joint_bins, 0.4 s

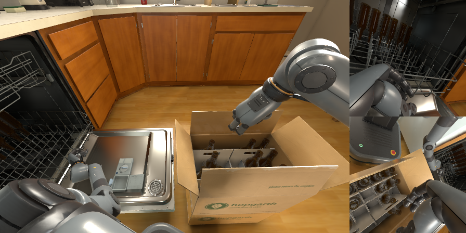R joints 68 54 -41 120 97 -93 -60, 498 -58 684, 49 -11 -86, -58 70 -42, 41, tips 17 18 124, 26 76 125, 6 76 125, -13 40 66. L joints 11 8 74 52 -33 6 92, 334 755 270, 80 36 -48, 38 -92 -6, 13, tips 17 -32 123, 25 -62 124, 6 -61 124, -13 -40 67. Torso joints 232. Base. Head 24 42. Camera 127 34 994, 68 30 -67, 41 -91 0

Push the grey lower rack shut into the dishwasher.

128 128 128 128 128 128 128 111 128 128 128 128 128 128 128 128 128 128 128 128 141 170 153 83 139 118 110 36 128 128 128 128 128 128 128 128 128 128 128 128 128 128 128 128 128 128
